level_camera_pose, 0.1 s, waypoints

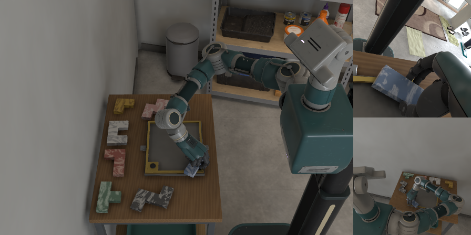R 64 1202 882, 1 100 -1, 87 -1 -49, 34, tips 15 22 124, 24 71 125, 7 71 125, -10 40 60, -21 40 54. Base. Camera 1241, -1 74 68, 100 1 0
R516801470501600499587499451034t500500500i500500500m500500500r500500500l500500500 B500500500

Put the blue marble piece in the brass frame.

R516800470500600500587500451019t501518495i499490498m500491497r500501498l501500500
